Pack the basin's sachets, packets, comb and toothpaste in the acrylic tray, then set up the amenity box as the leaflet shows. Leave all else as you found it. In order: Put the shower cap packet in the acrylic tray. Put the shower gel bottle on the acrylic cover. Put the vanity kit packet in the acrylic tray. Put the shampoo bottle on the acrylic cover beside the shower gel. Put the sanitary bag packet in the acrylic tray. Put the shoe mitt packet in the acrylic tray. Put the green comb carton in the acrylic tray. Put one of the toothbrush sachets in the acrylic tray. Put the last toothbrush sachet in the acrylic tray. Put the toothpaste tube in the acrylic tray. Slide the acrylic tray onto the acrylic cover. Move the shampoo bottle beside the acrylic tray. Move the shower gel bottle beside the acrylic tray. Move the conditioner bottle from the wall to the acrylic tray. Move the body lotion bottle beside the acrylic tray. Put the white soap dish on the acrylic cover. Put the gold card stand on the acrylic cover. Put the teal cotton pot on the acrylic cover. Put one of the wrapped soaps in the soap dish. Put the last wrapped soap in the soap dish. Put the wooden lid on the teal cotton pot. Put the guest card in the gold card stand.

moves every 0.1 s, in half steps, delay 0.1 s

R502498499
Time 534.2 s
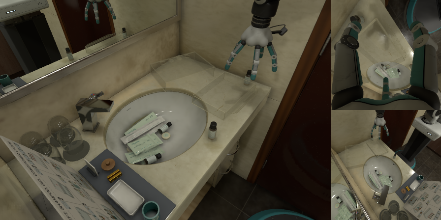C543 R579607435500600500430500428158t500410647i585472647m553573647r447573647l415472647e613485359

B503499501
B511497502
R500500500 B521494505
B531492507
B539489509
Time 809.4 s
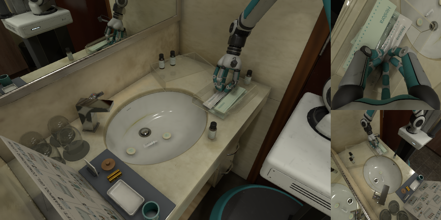C543 R561642445477589461455526585026t500479646i520493646m512517647r487517646l480494646e594510405

R502480501
R502466501
R502456501
R504456501
R502466501
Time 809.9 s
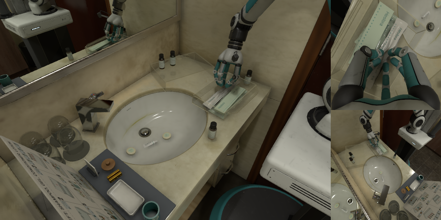C543 R561635445477589461455526585026t500479646i520493646m512517647r487517646l480494646e595507401

R502480499
hold
hold
hold
hold
R482490489502500499500t500497500i502499500m502503499r499502500l498499500
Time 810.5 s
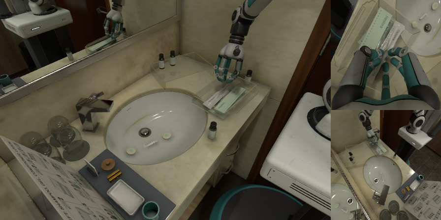C543 R561631445477589461455526585026t500479646i520493646m512517647r487517646l480494646e596505399

R460482476503500497500t500494500i506498500m504505499r497505500l494498500
R430482462507500494500t500491500i509497500m506508500r495508500l491497500
R409488452508500493500t500492500i508497500m506507500r495507500l491497500
R393494442510500493500l494498500
R388496437510500491500
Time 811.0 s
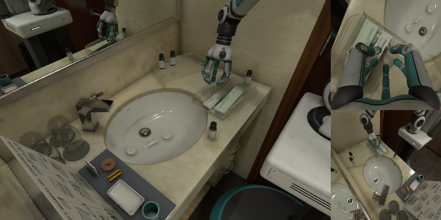C543 R545628437482592465456524587044t500469646i528491646m518524646r483524646l471491646e590502392

R383496437510500491500
R383498437510500493500
R383498437510500493500
R383502437510502493500
R386518440510502493500
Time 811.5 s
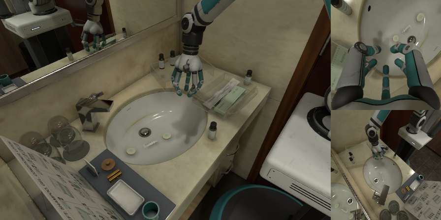C543 R514628421490596474458519589047t500468646i530490646m519525646r482526646l469490646e577501383

R396540443510500493500
R413570453510500493500
R432596462510500493500
R448614472510500493500
R460620478511500495500
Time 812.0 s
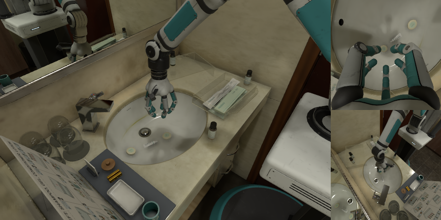C543 R489645408499599484460514590047t500468646i530490646m519525646r482526646l469490646e557512380

R468612482511500495500
R473598487509500495500
R480572489506500498500
R489548493504500499500
R497522497
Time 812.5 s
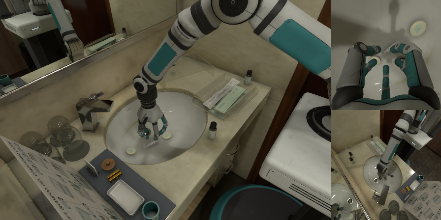C543 R481672404504600492460510591047t500468646i530490646m519525646r482526646l469490646e540533380

hold
hold
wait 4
R502498501
R503498503
hold
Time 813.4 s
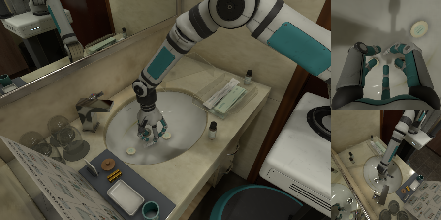C543 R481673404504600492460509591047t500468646i530490646m519525646r482526646l469490646e539534381

hold
hold
R504518499
R504540501
R504554501498498501500
R502552501
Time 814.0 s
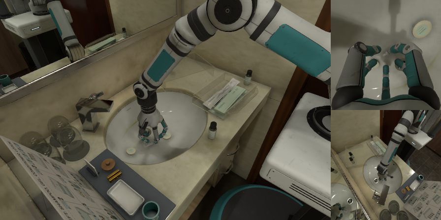C543 R481679404504600492460509591047t500468646i530490646m519525646r482526646l469490646e537539382

R502540501
R504528501
R502512499
hold
Rr499501501l500500501
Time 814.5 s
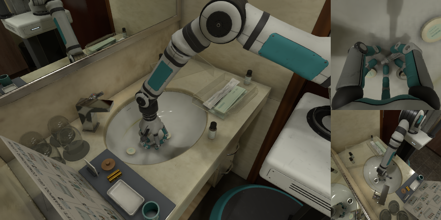C543 R481686404504600491460510591047t500468646i530490646m519525646r482525646l470490646e535544383

hold
Rt500501500i499501500m499500500r500500501
Rt500505500i496502500m497497500r502497500l504501500
hold
Rt500505500i496501500m498497500r503496500l505501500
Rt500505500i496501500m498497500l504501500
Rt500505500i496501500m498497500r502497500l504501500
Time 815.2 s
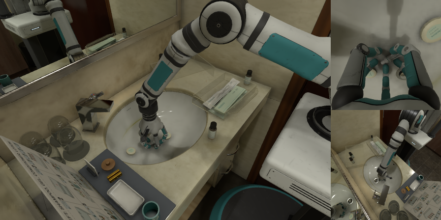C543 R481687404504600491460510591039t500473646i526491646m517523646r483523646l473491646e535544383

Rt500505500i496501500m497497500r502497500l504501500
Rt500505500i496502500m497496500r502497500l504501500
Rt500505500i496502500r502497500
Rt500505500i495502500m498496500l504501500
Rt500505500i495501500m498496500r502497501
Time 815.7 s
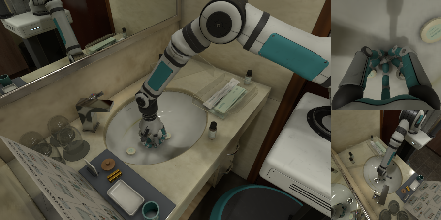C543 R481687404504600491460510591027t500481647i521493647m513519646r486518646l478493646e535544383

Rt500505500i495501500m497496500r502497501l504501501
Rt500505500i495501500m497496500r503497501l504501501
R504502499t500504500i495502500m497496500r503496500l504502500
R504502499t500503500i495502500m497496500r503496500l505502500
Ri495502500m497496500r503496500l505502500
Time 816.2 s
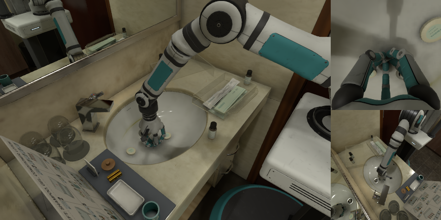C543 R481686404504600491460509591015t500489647i515495647m510514647r490514647l483494647e535543383

Rm497495500r503496500l505502500
Rt500501499i497502498m499497498r502498499l502501499
R506504498500500500500t500506497i492503495m496493495r504494496l507502496
Rt500507497i490504494m495491494r505493495l509503495
hold
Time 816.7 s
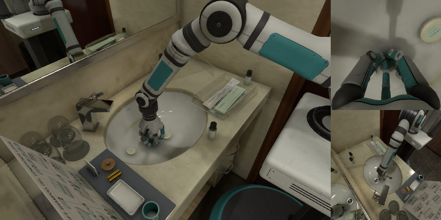C543 R481686404504600491460509591009t500490646i512495647m507512647r493511647l487495647e536543383

Rm496492496
hold
Rl506504496
hold
hold
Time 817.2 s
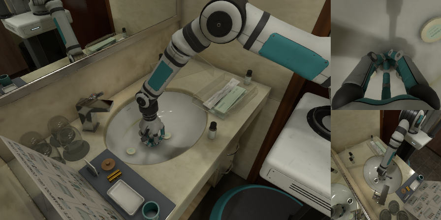C543 R481687404504600491460509591006t500492646i511495647m507512647r494511646l489495646e536543383

hold
hold
hold
hold
hold
